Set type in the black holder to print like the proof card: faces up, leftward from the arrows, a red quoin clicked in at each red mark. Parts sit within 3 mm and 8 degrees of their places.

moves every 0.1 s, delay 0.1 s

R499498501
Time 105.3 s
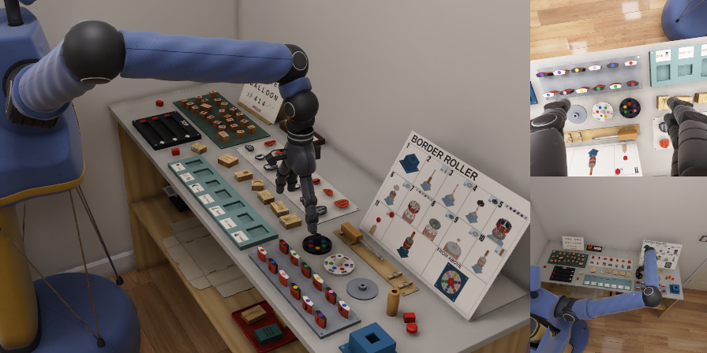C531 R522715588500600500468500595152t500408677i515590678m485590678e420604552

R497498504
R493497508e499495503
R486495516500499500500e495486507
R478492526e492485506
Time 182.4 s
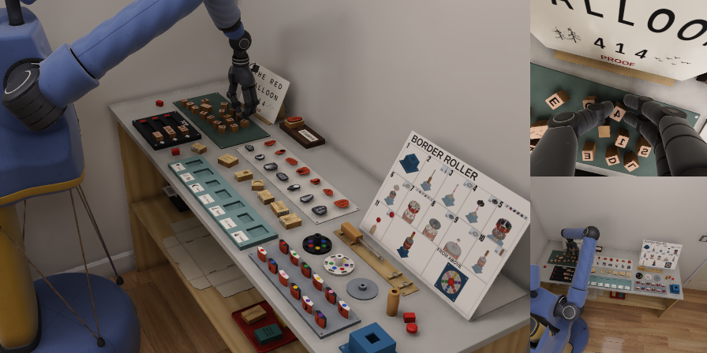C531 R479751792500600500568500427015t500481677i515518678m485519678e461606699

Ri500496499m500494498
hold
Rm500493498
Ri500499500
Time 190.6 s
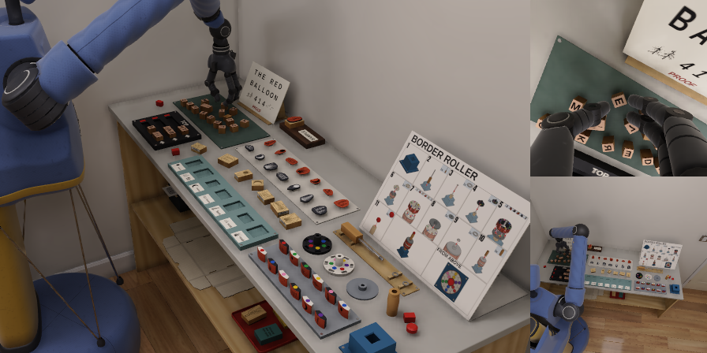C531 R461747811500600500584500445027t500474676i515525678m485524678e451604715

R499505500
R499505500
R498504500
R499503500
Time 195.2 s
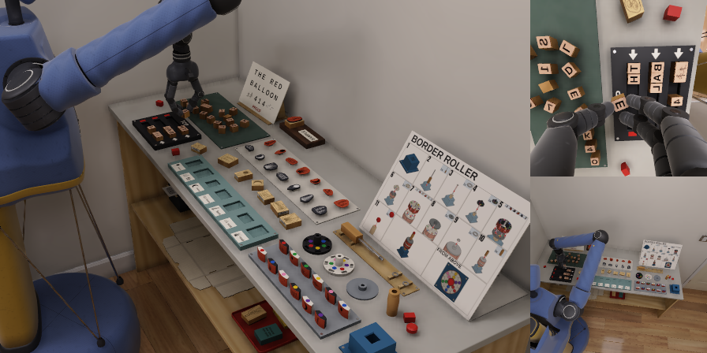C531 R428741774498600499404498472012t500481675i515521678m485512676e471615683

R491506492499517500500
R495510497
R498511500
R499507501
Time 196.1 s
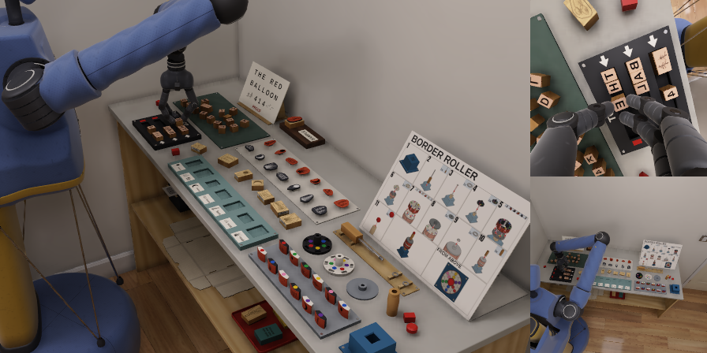C531 R425746771497600498400497493012t500481675i515521678m485512676e473619684

R501503499
R501504499
R500504499
R499503499
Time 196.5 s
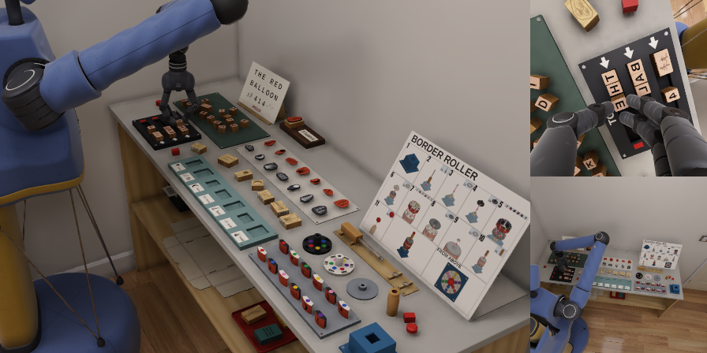C531 R426748771496600496400496493012t500481675i515521678m485512676e473620685

R499503499
R500502498
R501501498
R500500498t500504499
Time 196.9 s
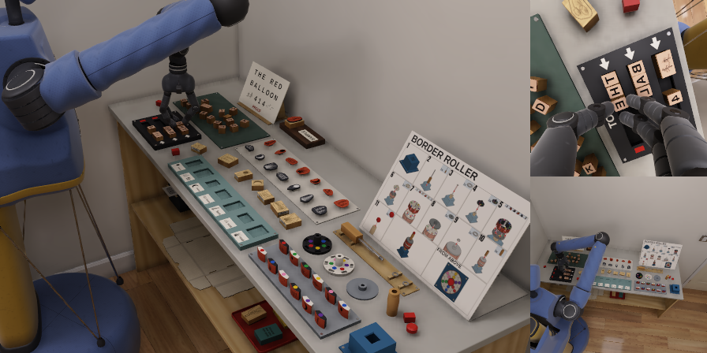C531 R426749770496600496400496493012t500481675i515521678m485512676e474621684

Rt500502500i500496499
R499499500t500499500i500501500
Rt500498500i500502500m500502500
Rt500497499i500503500m500504500
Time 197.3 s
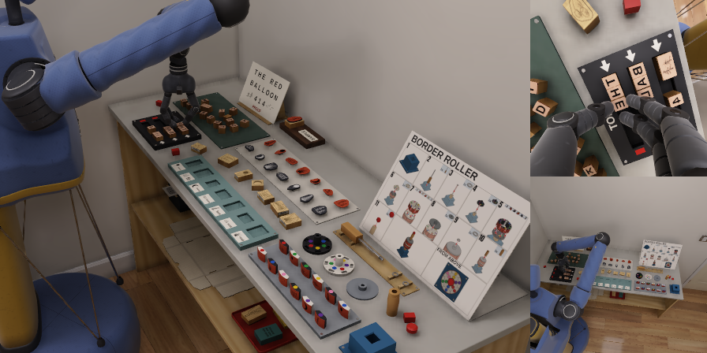C531 R427749769496600496400496493013t500481676i515521678m485512676e474621684

hold
Ri500502500
Rt500499501i500500499m500506501
Rt500498501i500499500m500506502
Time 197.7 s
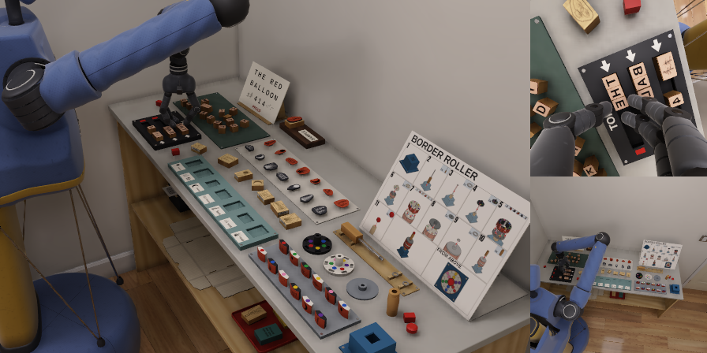C531 R427749769496600496400496493019t500478675i515524678m485516676e474621684

Rm500506502
hold
hold
R499495500
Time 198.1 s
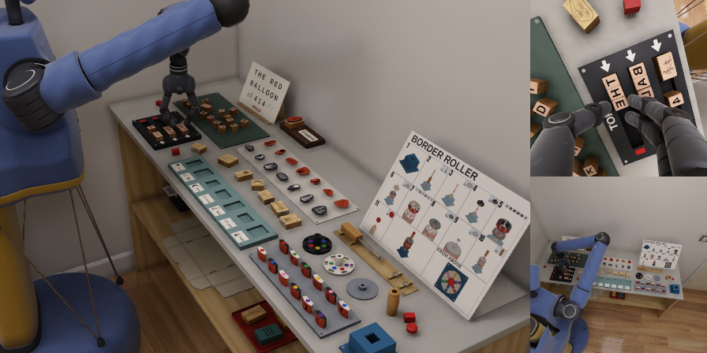C531 R427749769496600496400496493024t500476676i515523678m485522678e474621684

R499490500m500501500
R499486501
R500485501t500498501i500502500m500502500e496489496
R503487503500499500500m500502500
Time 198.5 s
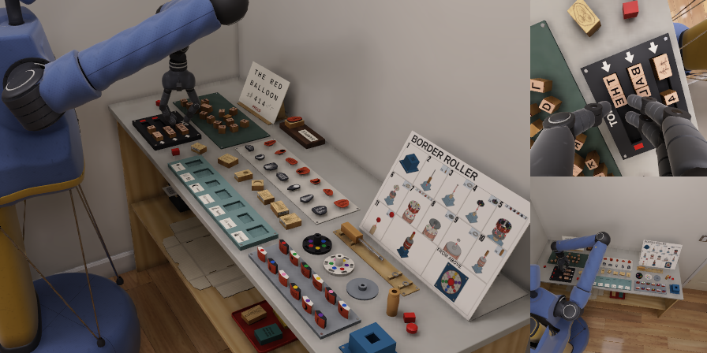C531 R427745769496600496400496493025t500476676i515523678m485523678e473618683

R509491506500497500500
R519494511500495499500t500499500
R529494515501493499500
R538496520502490499500
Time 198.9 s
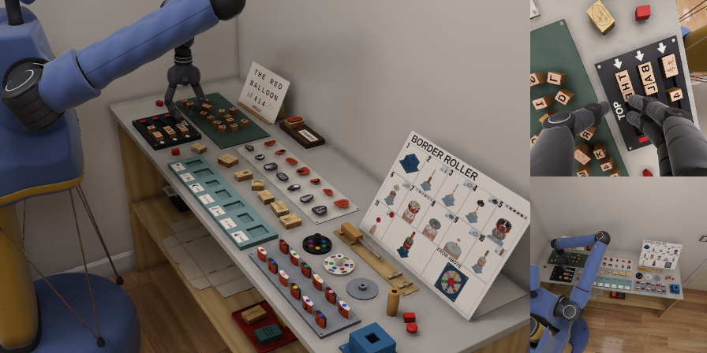C531 R433742772497600496401497488028t500474677i515525678m485524678e472616682

R544499523502488499500e499500503
R547501524502488499500e498500507
R546502524502488498500
R541504523502489498500
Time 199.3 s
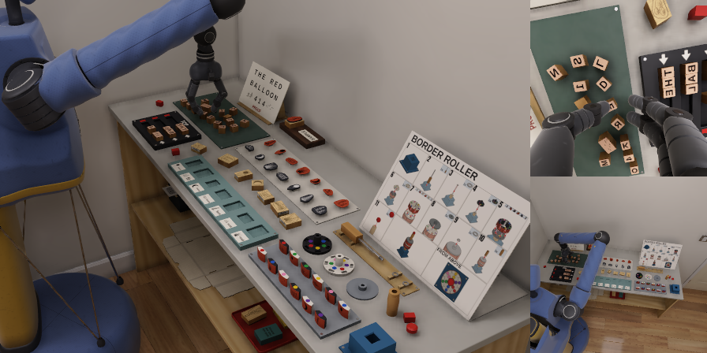C531 R452742781498600498404497471028t500474677i515525678m485525678e472616683

R536506520502490498500
R526507514501493498500
R516508509501496498500
R506507505501498499500
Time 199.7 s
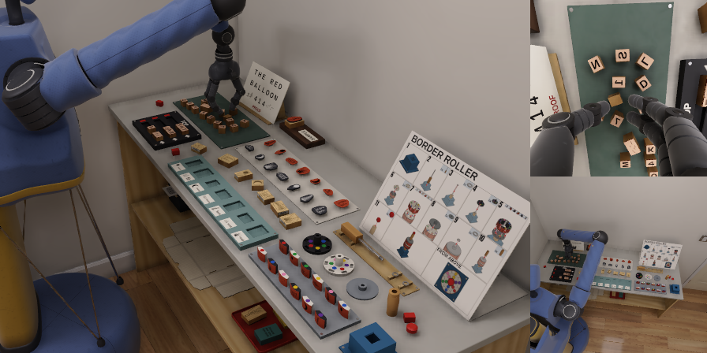C531 R466745788499600499409499459028t500474677i515525678m485525678e472618687

R501506502
R499503500
R499501500
hold
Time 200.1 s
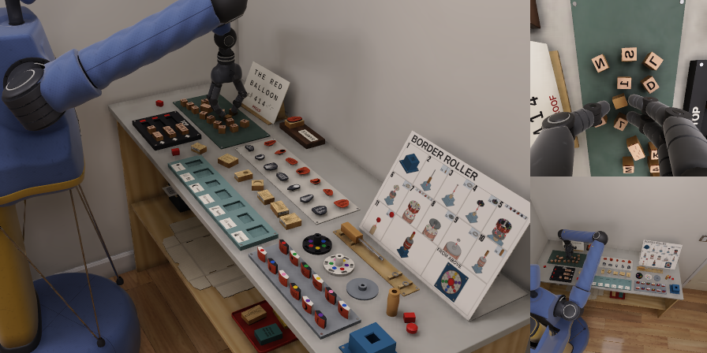C531 R467747789500600500409500459028t500474677i515525678m485525678e472620688

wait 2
R498500501
R498502501500499500500
R498504501
R499505501e500502503
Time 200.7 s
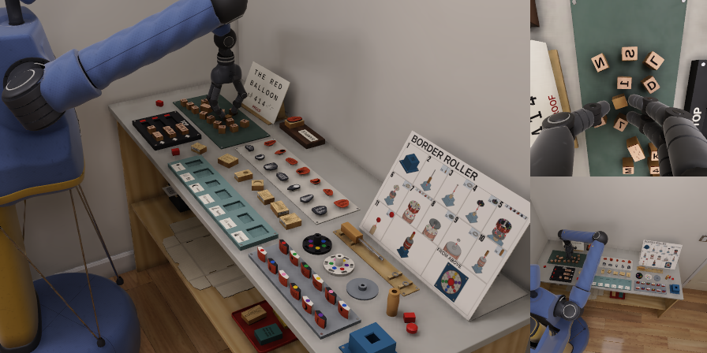C531 R467748789500600500409500458028t500474677i515525678m485525678e473620688

R499505500
R499504500
R499504500
R499504501
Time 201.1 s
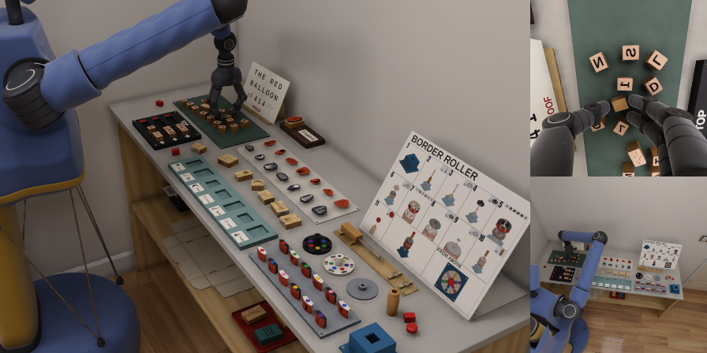C531 R467751789500600500409500458028t500474677i515525678m485525678e473621689

R499503501
hold
hold
Rt500505500i500494500m500495500
hold
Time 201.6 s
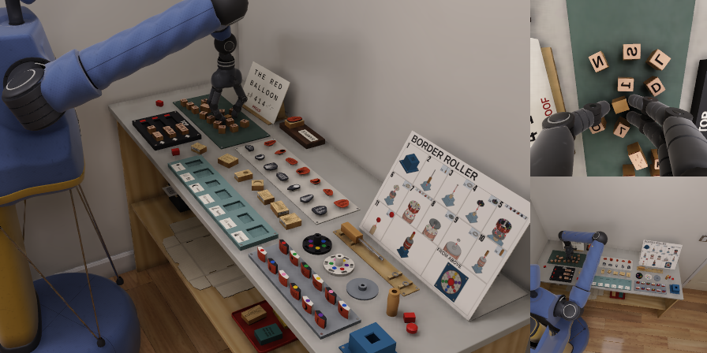C531 R467752789500600500409500458028t500474677i515525678m485525678e473622689

Rt500505500m500495500
Rt500502499i500498499m500499499
Rt500504498i500497498m500498499
Rt500507498i500494498m500496499
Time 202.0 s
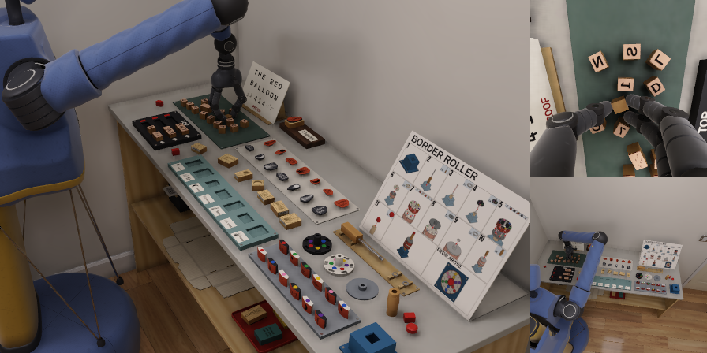C531 R467752789500600500409500458019t500478677i515520679m485520678e473622689

Rt500507498m500495499
Ri500493498
Rt500506498i500491497m500497499
hold
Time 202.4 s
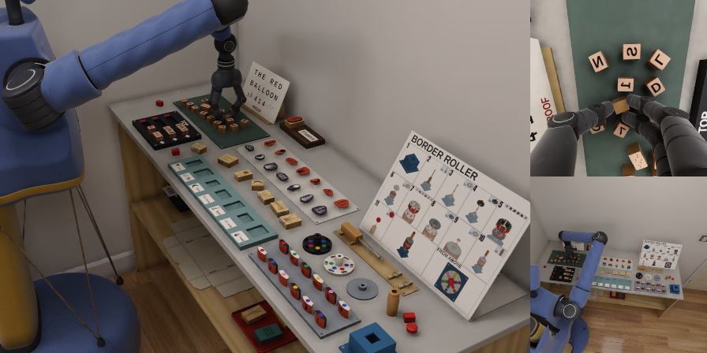C531 R467752789500600500409500458014t500481676i515521678m485516677e473622689

hold
R499493500
R499486500
R499480500
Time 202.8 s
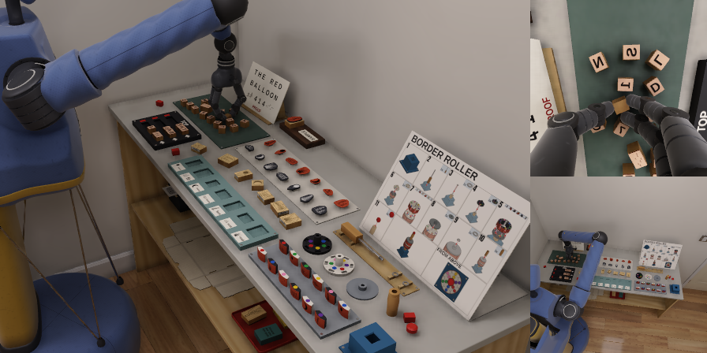C531 R467750789500600500409500458013t500481676i515521678m485514676e473620689

R498479500
R494483499500501499500
R488490497499503500500
R477493493499505500500
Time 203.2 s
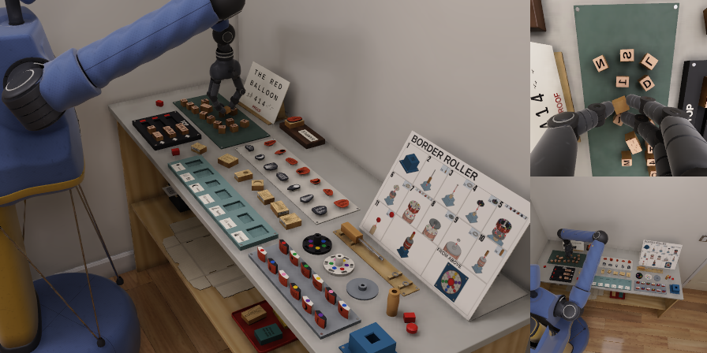C531 R465743788500600500409500459013t500481676i515521678m485514676e471617687

R466493490499508501500e500497495
R456494486499510501500e500497494
R451497483499512501500e502501495
R448499483499512501500e503504496
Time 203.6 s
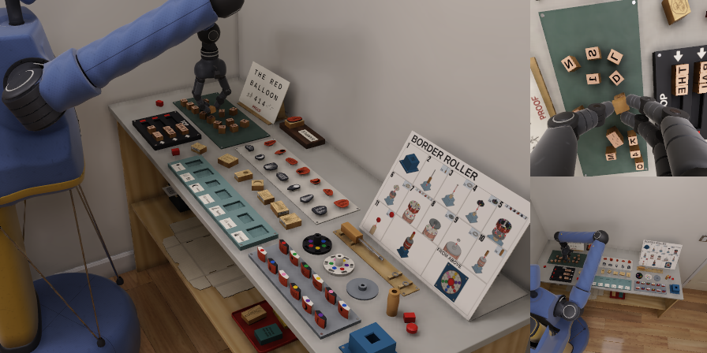C531 R448741783499600499404499473013t500481676i515521678m485514676e471615685

R449500483499512501500e502504499
R453501484499511502500e501505502
R459503487499510502500
R469505491499508501500
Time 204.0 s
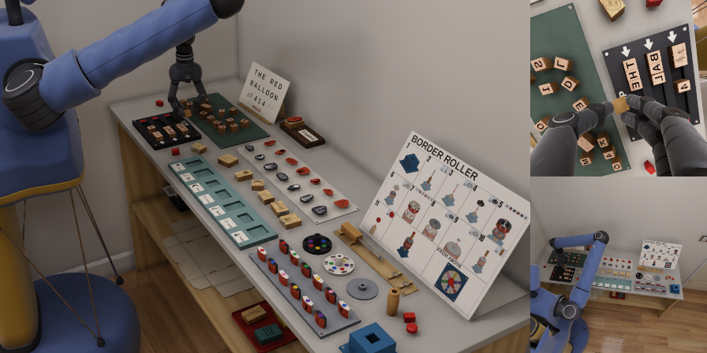C531 R431742777498600499401498487013t500481676i515521678m485514676e471616685

R480507494499505501500
R490510497
R496513499
R499509501
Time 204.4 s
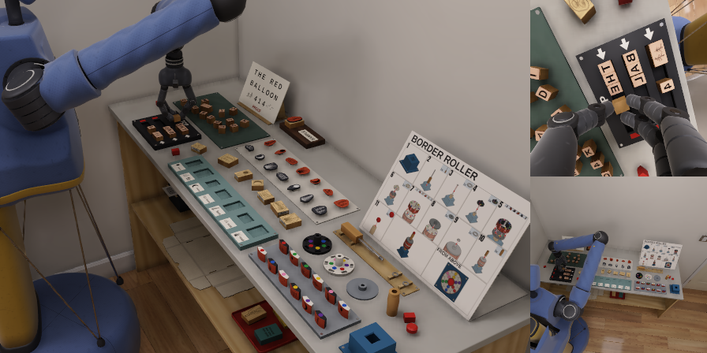C531 R424746774497600498400497493013t500481676i515521678m485514676e472619687

R499503501
hold
hold
hold
